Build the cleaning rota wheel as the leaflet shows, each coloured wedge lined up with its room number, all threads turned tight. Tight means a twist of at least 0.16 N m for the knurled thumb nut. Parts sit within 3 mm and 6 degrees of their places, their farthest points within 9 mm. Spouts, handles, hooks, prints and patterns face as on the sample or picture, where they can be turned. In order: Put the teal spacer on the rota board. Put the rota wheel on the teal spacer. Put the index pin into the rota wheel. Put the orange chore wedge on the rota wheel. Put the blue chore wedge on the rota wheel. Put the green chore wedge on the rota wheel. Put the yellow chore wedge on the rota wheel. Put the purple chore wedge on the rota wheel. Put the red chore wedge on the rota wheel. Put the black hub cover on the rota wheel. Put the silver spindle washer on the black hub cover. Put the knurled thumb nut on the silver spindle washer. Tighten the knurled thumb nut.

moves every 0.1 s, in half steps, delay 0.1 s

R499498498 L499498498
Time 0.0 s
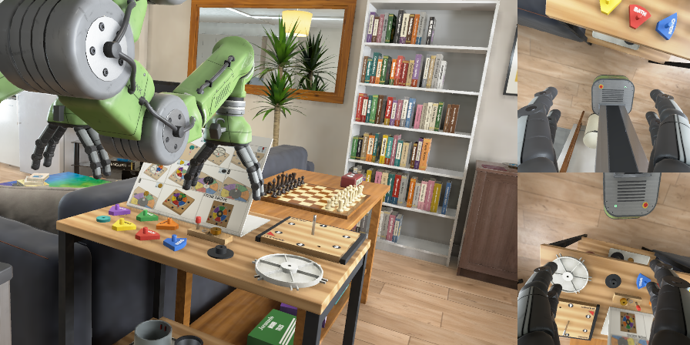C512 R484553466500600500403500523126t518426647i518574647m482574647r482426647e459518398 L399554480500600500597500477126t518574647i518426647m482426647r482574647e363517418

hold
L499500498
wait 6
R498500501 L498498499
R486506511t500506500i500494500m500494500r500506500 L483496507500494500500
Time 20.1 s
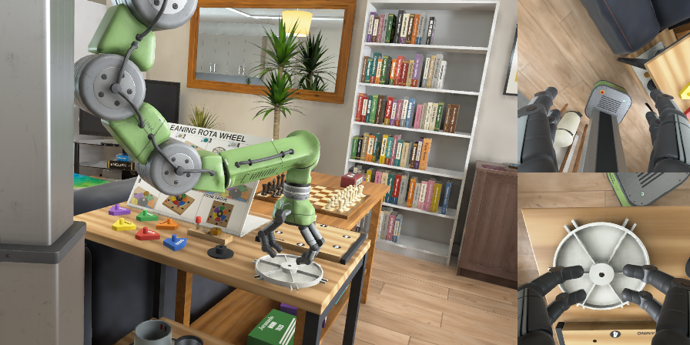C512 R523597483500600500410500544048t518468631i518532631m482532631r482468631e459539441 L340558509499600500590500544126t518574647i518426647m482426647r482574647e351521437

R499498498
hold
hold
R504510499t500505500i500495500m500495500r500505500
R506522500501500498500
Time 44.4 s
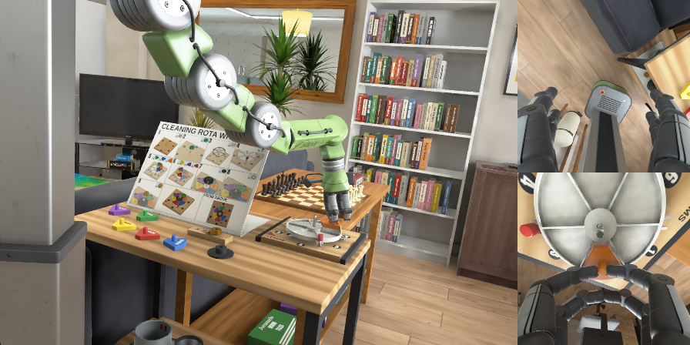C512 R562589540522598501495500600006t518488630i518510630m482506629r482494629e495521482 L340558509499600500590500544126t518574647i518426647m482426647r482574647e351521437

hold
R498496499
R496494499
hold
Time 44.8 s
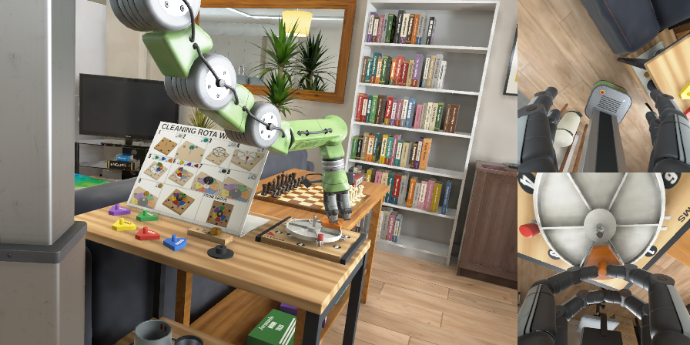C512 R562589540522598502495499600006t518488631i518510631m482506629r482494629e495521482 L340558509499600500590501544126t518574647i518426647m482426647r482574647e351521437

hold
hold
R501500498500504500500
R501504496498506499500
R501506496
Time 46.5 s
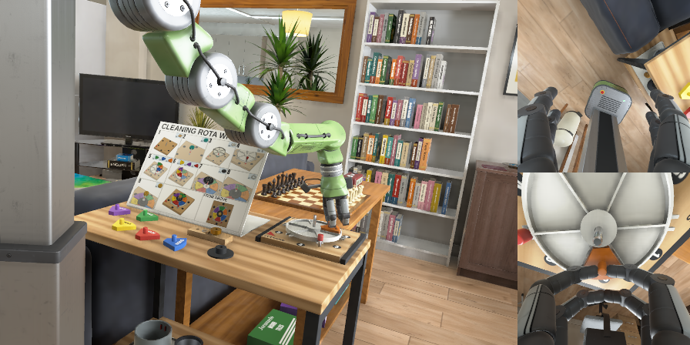C512 R562593540523597501498500600007t518487631i518510631m482506629r482494629e495521483 L340558509499600500590501544126t518574647i518426647m482426647r482574647e351521437

R499494498t500498500i500502500m500502500r500498500
R499494498i500502500m500502500r500498500
R499492498t500495499i500506499m500507500r500493500
R497488497t500490501i500511500m500514501r500486501
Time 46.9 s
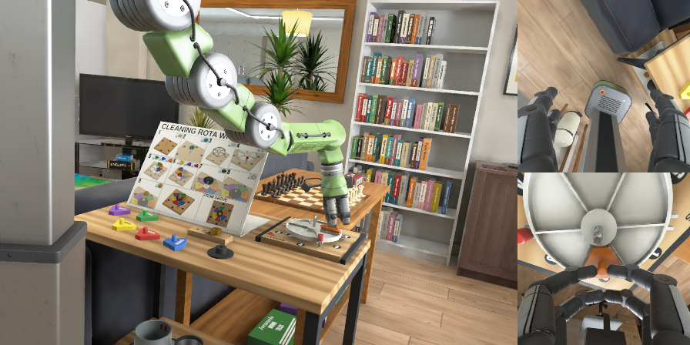C512 R562592540523597501498500600011t518485631i518512631m482508630r482492630e495521483 L340558509499600500590501544126t518574647i518426647m482426647r482574647e351521437

R495478496499500504500t500489501i500512500m500516501r500484501
R489466497500500506500t500493501
R468460488500502506500
R442468478500502506500
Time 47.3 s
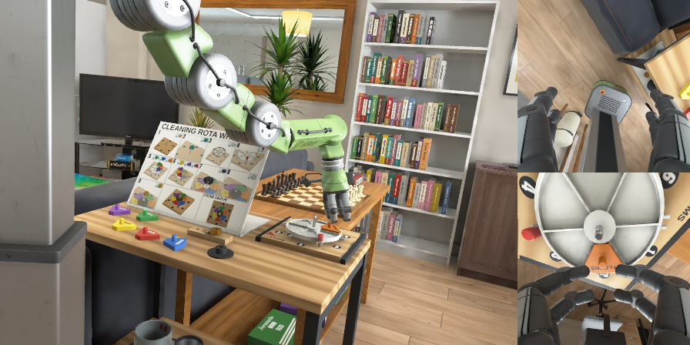C512 R561588540521598501498500600033t518474632i518524631m482523631r482477631e495521483 L340558509499600500590501544126t518574647i518426647m482426647r482574647e351521437

R414480472500504506500t500501499
R393492466498508506500
R384502463498510506500
R382506462500512506500
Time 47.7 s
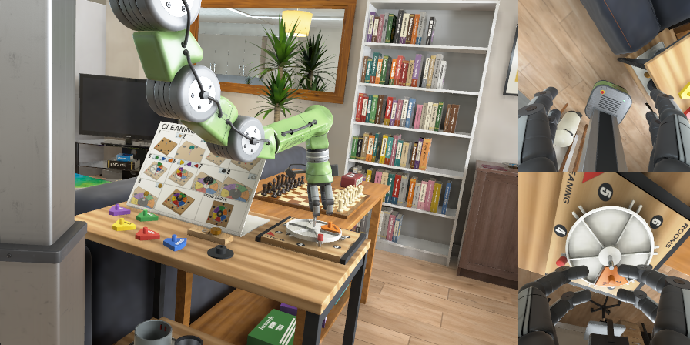C512 R545584535517598500501500600035t518474631i518525631m482525631r482475631e485530475 L340558509499600500590501544126t518574647i518426647m482426647r482574647e351521437

R381510460500512506500
R381512460498512508500
R381512460498510508500
R380512462500510508500
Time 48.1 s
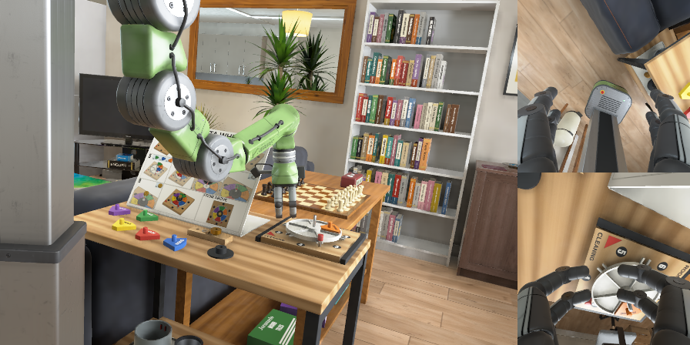C512 R521585527514599499509499600035t518475631i518525631m482525631r482475631e470539464 L340558509499600500590501544126t518574647i518426647m482426647r482574647e351521437

R381512460500512506500e445514440 Le499502502
R381510460500512506500
R381510460500510508500
R381514460500510508500
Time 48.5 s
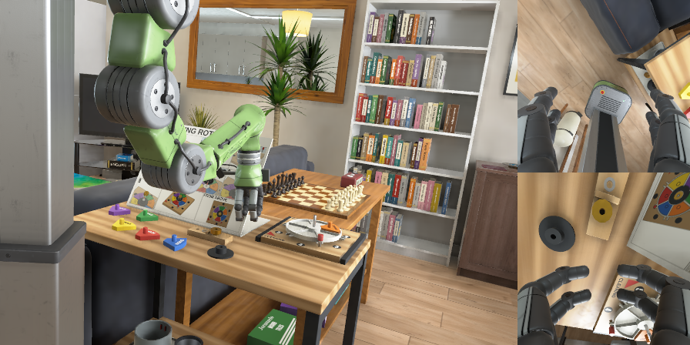C512 R496587519510600499517499599035t518475631i518525631m482525631r482475631e459543452 L340558509499600500590501544126t518574647i518426647m482426647r482574647e351521437

R382514462500512508500
R382516460500512506500
R392520463500508506500
R407524468502506509500
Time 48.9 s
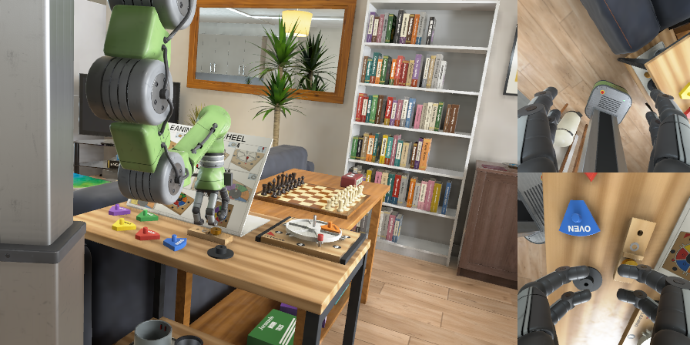C512 R472590512505600499525500597035t518475631i518525631m482525631r482475631e452545439 L340558509499600500590501544126t518574647i518426647m482426647r482574647e351521437

R434528478502504509500
R460528486502502507500
R483518493501500504500
hold
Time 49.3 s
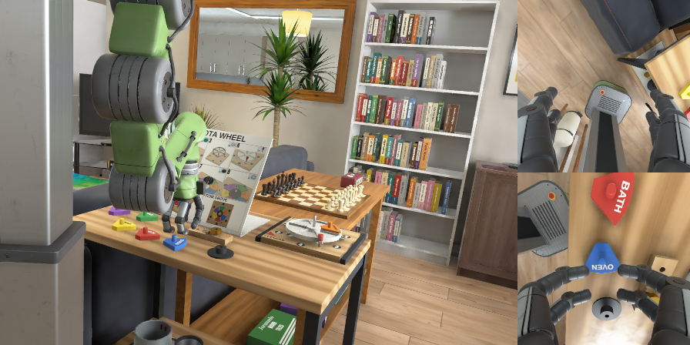C512 R457595507501600500528500596035t518475631i518525631m482525631r482475631e451547432 L340558509499600500590500544126t518574647i518426647m482426647r482574647e351521437

hold
hold
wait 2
R501500496
hold
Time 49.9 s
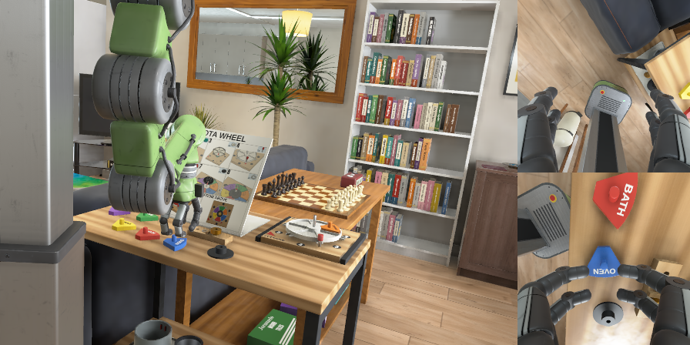C512 R457596507500600500527500596035t518475631i518525631m482525631r482475631e451548432 L340558509500600500590500544126t518574647i518426647m482426647r482574647e351521437

hold
R501500498
hold
R501500498t500503500i500497500m500497500r500503500
R502508501t500505500i500495500m500495500r500505500
R504516501t500505500i500495500m500495500r500505500
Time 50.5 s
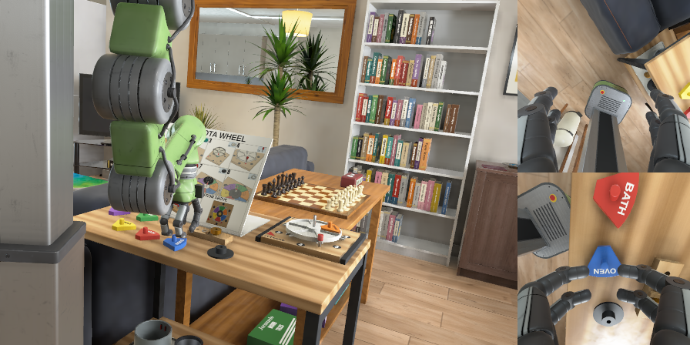C512 R457597507500600500527500596034t518475631i518525631m482525631r482475631e451548431 L340558509499600500590500544126t518574647i518426647m482426647r482574647e351521437

R504522501i500495500m500495500r500505500
R502522501t500502500i500495500m500495500r500505500
R500514500t500502500i500495500m500495500r500505500
R501504498t500503500i500495500m500495500r500505500
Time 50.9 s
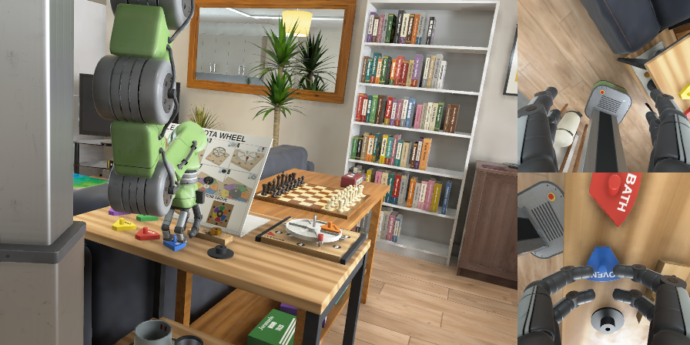C512 R457601508500600500527500596023t518480631i518519631m482519631r482481631e451548432 L340558509499600500590500544126t518574647i518426647m482426647r482574647e351521437

Rt500504500i500495500m500495500r500505500
Rt500504500i500495500m500495500r500505500
Rt500504500i500495500m500495500r500505500
Rt500504500i500495500m500495500r500505500
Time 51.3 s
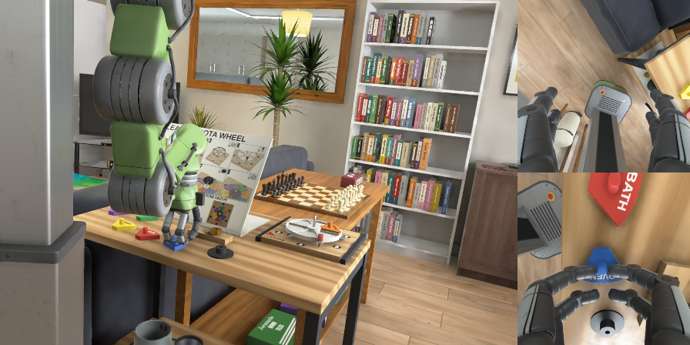C512 R457602508500600500527500596013t518484631i518513631m482513631r482487631e451548431 L340558509499600500590500544126t518574647i518426647m482426647r482574647e351521437

Rt500504500i500494500m500495500r500505500
Rt500499499i500500499m500495500r500505500
Rt500501499i500498499m500498500r500503500
Rt500505497i500493496m500496497r500504497
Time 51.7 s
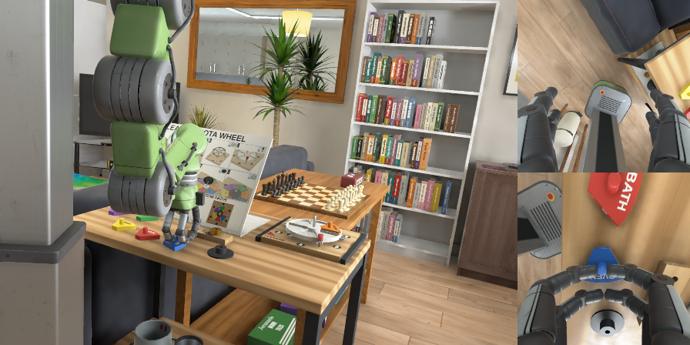C512 R457601508500600500527500596008t518486632i518510632m482507631r482492631e451548431 L340558509499600500590500544126t518574647i518426647m482426647r482574647e351521437

Rt500509495i500487493m500491493r500509493
Rt500511494i500484490m500487491r500512491
R501496498
R504482499i500484490r500512492
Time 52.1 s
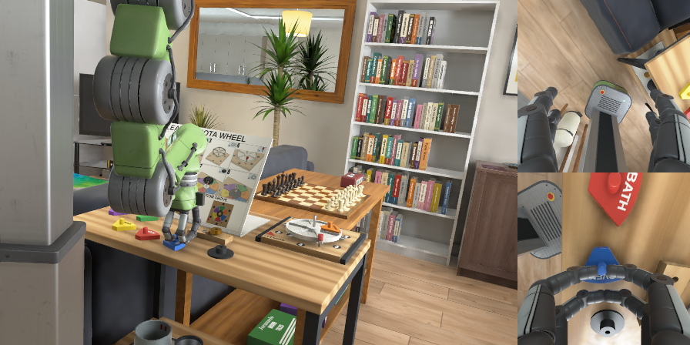C512 R457602508500600500527500596006t518487631i518510631m482506629r482494629e451548431 L340558509499600500590500544126t518574647i518426647m482426647r482574647e351521437

R510464501
R530454505500502500500
R554454508500508500500
R581462514500516500500
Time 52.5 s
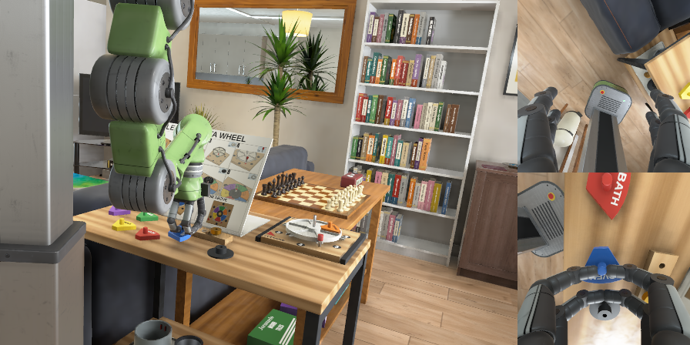C512 R462594508500600500528500596006t518487631i518510631m482506629r482494629e451547433 L340558509500600500590500544126t518574647i518426647m482426647r482574647e351521437

R601472518500522500500
R615482520500528500500
R621488520500530500500
R623492521501530498500
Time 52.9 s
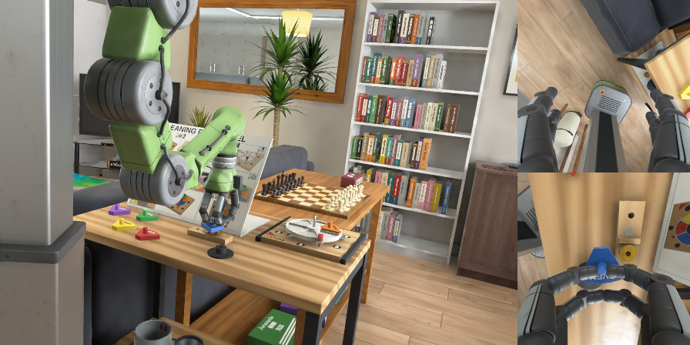C512 R483589512499600500544500590006t518487631i518510631m482506629r482494629e454546442 L340558509500600500590500544126t518574647i518426647m482426647r482574647e351521437

R625492521499530498500
R625492521499530498500
R623492521501530498500
R623492521501530498500
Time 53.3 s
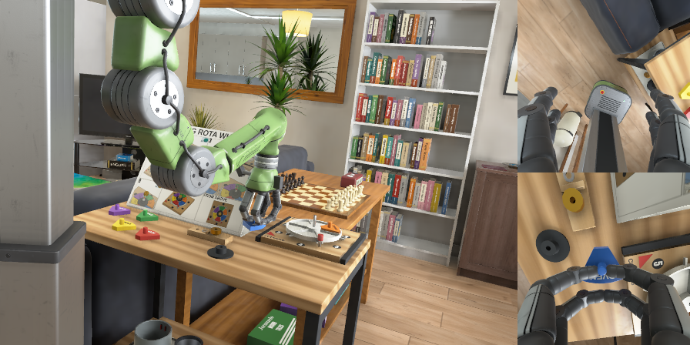C512 R509588517499600500562501578006t518487631i518510631m482506629r482494629e464543454 L340558509500600500590500544126t518574647i518426647m482426647r482574647e351521437

R623490523501530498500
R625490523501530498500
R621494522501530498500
R613500520501524496500
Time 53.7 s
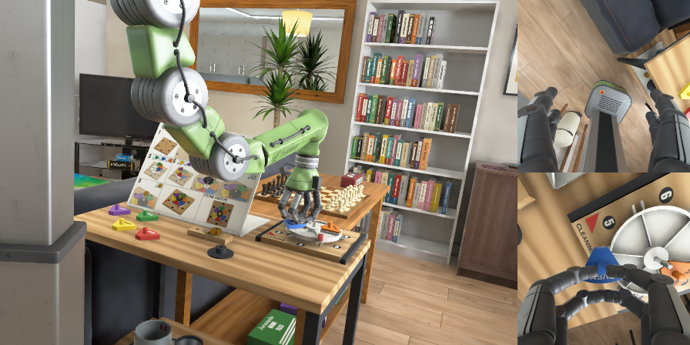C512 R535587521498600499578502563006t518487631i518510631m482506629r482494629e480537466 L340558509500600500590500544126t518574647i518426647m482426647r482574647e351521437

R599504517501518496500
R569512513
R539518510502504499500
R515514505
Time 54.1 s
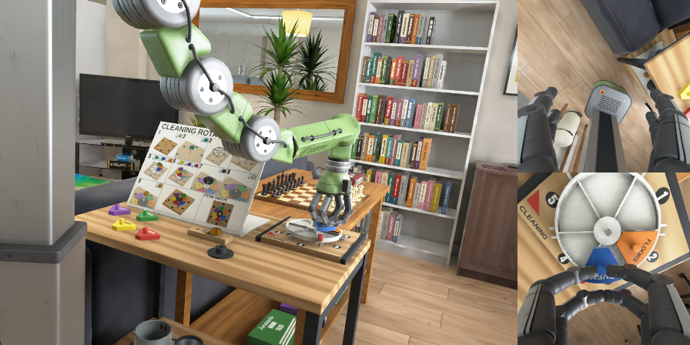C512 R553589524499600499584501554006t518487631i518510631m482506629r482494629e495527473 L340558509499600500590500544126t518574647i518426647m482426647r482574647e351521437

hold
hold
R496498499501500498500
hold
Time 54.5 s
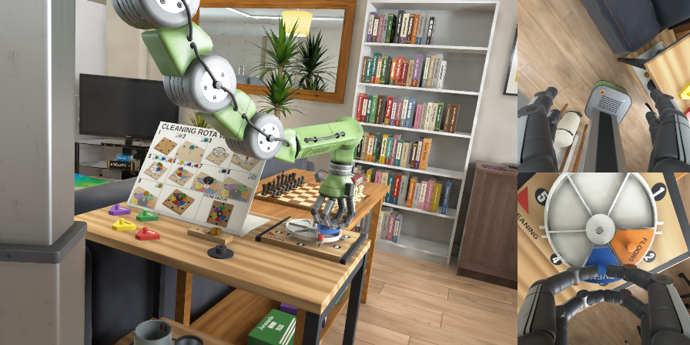C512 R555590525499600500584501554006t518487631i518510631m482506629r482494629e497526474 L340558509499600500590500544126t518574647i518426647m482426647r482574647e351521437

R499502498501502498500
R497504497
R497506497500502500500
R498506499
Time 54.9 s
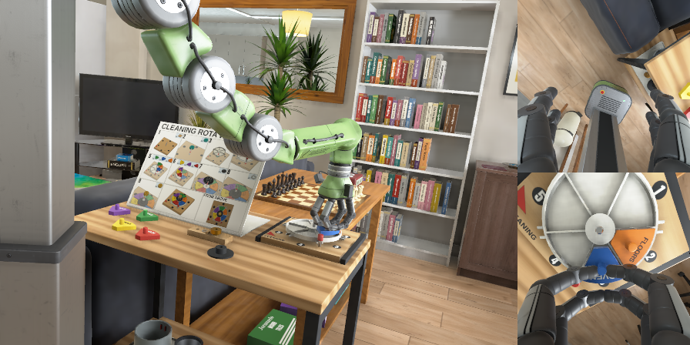C512 R555591525500600500585500553006t518487631i518510631m482506629r482494629e496527474 L340558509499600500590501544126t518574647i518426647m482426647r482574647e351521437

R498506499
R496506501
R496508499
R499508498
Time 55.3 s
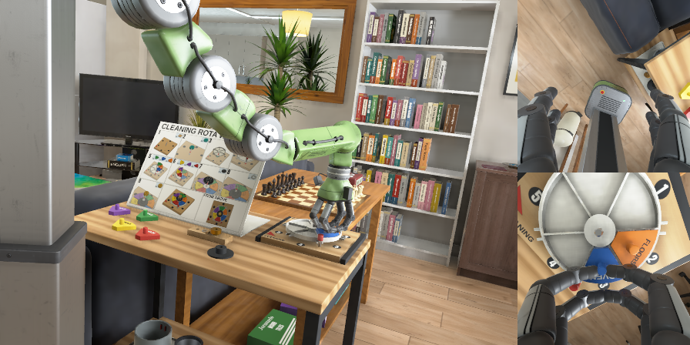C512 R554593525500600500585500553006t518487631i518510631m482506629r482494629e496527474 L340558509499600500590501544126t518574647i518426647m482426647r482574647e351521437

R499504498
hold
hold
hold
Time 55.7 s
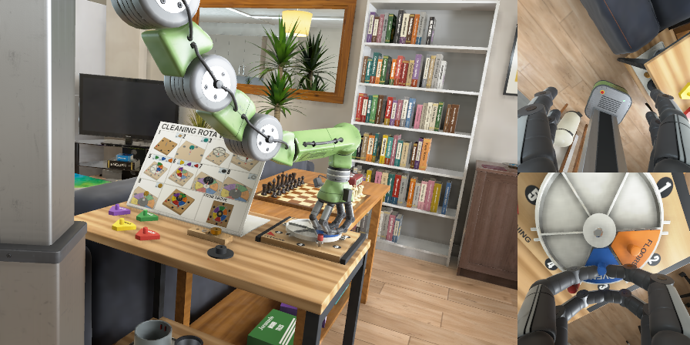C512 R554594525500600500585500553006t518487631i518510631m482506629r482494629e496527474 L340558509499600500590500544126t518574647i518426647m482426647r482574647e351521437

hold
R497498497
hold
hold
hold
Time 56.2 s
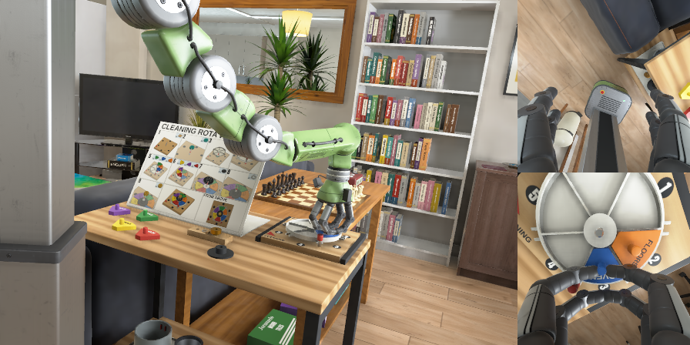C512 R554594525500600500585500553006t518487631i518510631m482506629r482494629e496527474 L340558509499600500590501544126t518574647i518426647m482426647r482574647e351521437

Rt500505497i500491495m500494496r500506496
R498496499t500500499i500499500m500499500r500501500
Rt500499500i500501500m500501500r500499500
R498494499t500498500i500502500m500502500r500498500
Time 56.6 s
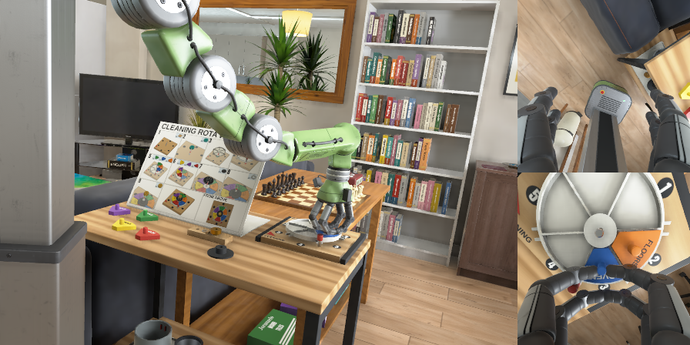C512 R554594525500600500585500553008t518486631i518510631m482506629r482494629e496527474 L340558509499600500590501544126t518574647i518426647m482426647r482574647e351521437

Rt500498500i500502500m500502500r500498500
R499494498t500497500i500503500m500503500r500497500
R497494497t500493500i500509499m500511500r500489500
R497490497t500488501i500513500m500516501r500484501
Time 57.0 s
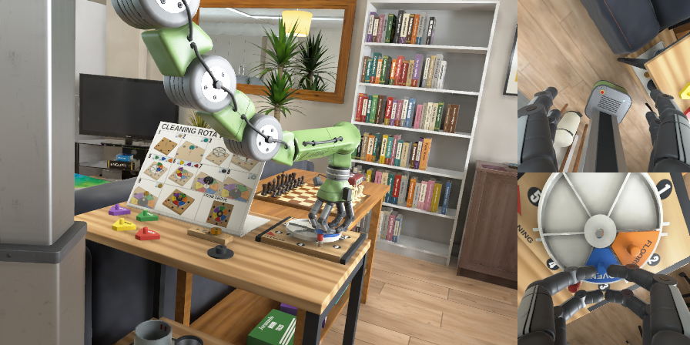C512 R554593525500600500585500553014t518483631i518513631m482509630r482491630e496527474 L340558509499600500590501544126t518574647i518426647m482426647r482574647e351521437

R489482497499500498500t500491501i500511500m500515501r500486501
R477476493497500497500t501496501i500507500r500491501
R447482488497494497500t501500499
R417490483496486499500
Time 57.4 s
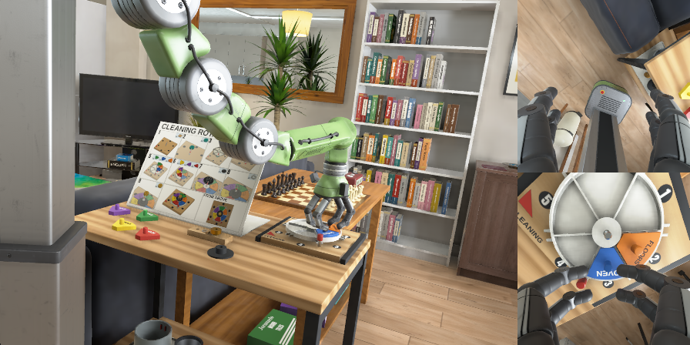C512 R551590524501600499585499553035t518474632i518525631m482524631r482476631e494529473 L340558509499600500590501544126t518574647i518426647m482426647r482574647e351521437

R392496478496472499500r500499500
R378498476495456496500
R370500473495446496500
R372500476494442498500
